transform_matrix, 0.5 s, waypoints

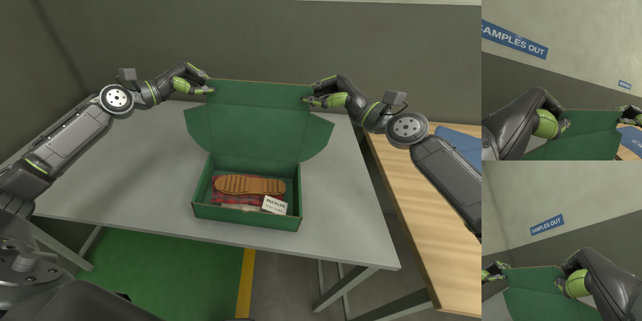R 606 50 327, 1 93 -38, 85 19 48, 0, tips 18 41 124, 22 55 126, 4 50 125, -12 47 120, -27 49 110. L 558 288 335, 40 -83 -38, -85 -19 -49, 0, tips 19 -38 124, 21 -51 126, 5 -48 123, -11 -44 120, -28 -49 110. Base. Head 21 46. Camera 95 29 598, 65 25 -72, 36 -93 0
right matrix: -0.519 0.855 0.012 0.606 0.327 0.186 0.927 0.050 0.790 0.485 -0.376 0.327; gripper: 0.000; thumb: 0.018 0.041 0.124; index: 0.022 0.055 0.126; middle: 0.004 0.050 0.125; ring: -0.012 0.047 0.120; little: -0.027 0.049 0.110
left matrix: -0.337 -0.851 0.403 0.558 -0.519 -0.189 -0.833 0.288 0.785 -0.490 -0.379 0.335; gripper: 0.000; thumb: 0.019 -0.038 0.124; index: 0.021 -0.051 0.126; middle: 0.005 -0.048 0.123; ring: -0.011 -0.044 0.120; little: -0.028 -0.049 0.110
base: 0.000 0.000 0.000
head: 0.365 0.799

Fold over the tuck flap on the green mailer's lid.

right matrix: -0.666 0.742 0.077 0.606 0.297 0.169 0.940 0.051 0.685 0.648 -0.333 0.325; thumb: 0.014 0.066 0.111; index: 0.019 0.031 0.115; middle: 0.005 0.044 0.122; ring: -0.012 0.046 0.119
left matrix: -0.481 -0.740 0.471 0.560 -0.553 -0.160 -0.817 0.288 0.680 -0.654 -0.332 0.332; thumb: 0.017 -0.065 0.111; index: 0.019 -0.029 0.116; middle: 0.005 -0.044 0.121
